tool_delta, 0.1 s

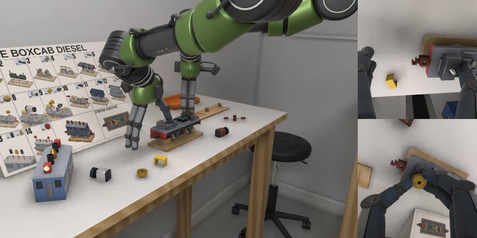R 34 261 908, -1 100 -5, -15 -5 -99, 14, tips 0 -15 144, 12 16 145, -12 16 146. L -65 295 785, 8 99 11, 63 -14 77, 126, tips 0 75 146, 12 -75 147, -12 -74 146. Base. Camera 351, 1 31 95, 100 -2 0

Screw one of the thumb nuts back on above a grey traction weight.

R502499500501497571486t500516493i500487495m500485494 L498497506504500499491t500487505i500500500m500500500 B500500500
